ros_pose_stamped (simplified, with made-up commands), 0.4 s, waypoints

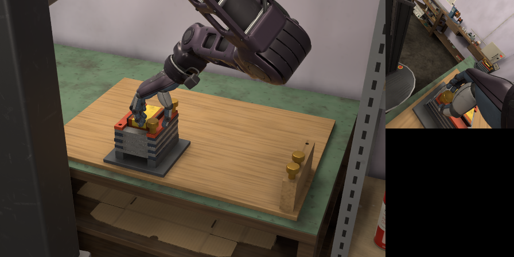R 331 -111 133, 0 0 -100, -10 99 0, 36, tips 13 15 105, 17 64 105, 3 63 105, -10 63 102, -23 66 91. Base. Camera -607 -414 700, 84 19 -51, 23 -97 1
pose: {position: {x: 0.3307, y: -0.1107, z: 0.1327}, orientation: {x: 0.051, y: -0.999, z: -0.001, w: 0.002}}
gripper: {position: 0.0361}
thumb: {thumb_x: 0.0129, thumb_y: 0.0149, thumb_z: 0.1045}
index: {index_x: 0.0173, index_y: 0.0640, index_z: 0.1052}
middle: {middle_x: 0.0032, middle_y: 0.0632, middle_z: 0.1053}
ring: {ring_x: -0.0105, ring_y: 0.0630, ring_z: 0.1023}
little: {little_x: -0.0234, little_y: 0.0662, little_z: 0.0914}
base: {forward: 0.0000, left: 0.0000, turn_left: 0.000}

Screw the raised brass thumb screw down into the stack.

pose: {position: {x: 0.3225, y: -0.1279, z: 0.1338}, orientation: {x: 0.050, y: -0.999, z: -0.001, w: 0.000}}
gripper: {position: 0.0363}
thumb: {thumb_x: 0.0127, thumb_y: 0.0144, thumb_z: 0.1046}
index: {index_x: 0.0173, index_y: 0.0629, index_z: 0.1051}
middle: {middle_x: 0.0032, middle_y: 0.0634, middle_z: 0.1054}
ring: {ring_x: -0.0105, ring_y: 0.0643, ring_z: 0.1022}
little: {little_x: -0.0230, little_y: 0.0662, little_z: 0.0922}
base: {forward: -0.0001, left: 0.0001, turn_left: 0.000}
